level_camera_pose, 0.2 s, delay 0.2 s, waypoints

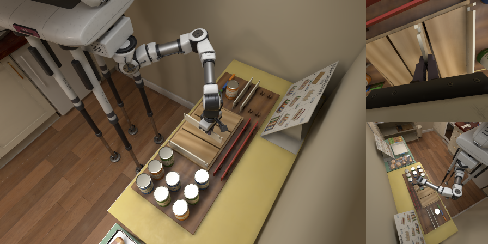R 67 959 579, 0 100 1, -65 1 -76, 5. Base. Camera 1093, -5 83 55, 100 6 0
R517740395500600501435501424005 B500500500

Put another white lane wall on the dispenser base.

R515748393500600500441500419000
